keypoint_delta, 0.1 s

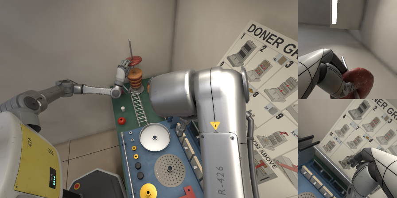R 126 388 234, 0 100 0, 88 0 47, 104, tips 9 -10 133, 25 112 135, 7 113 135, -11 113 131. L -157 594 854, 44 -4 90, 0 100 5, 12, tips 16 -36 133, 19 -65 135, 6 -63 134, -12 -60 131. Base. Camera 899, -3 75 66, 100 4 0

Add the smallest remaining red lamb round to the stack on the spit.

R500500500499499499499500499t500500500m500500500r500500500 L499539500500489500500513501t497463483i502526488m499510495r500505498 B500500500
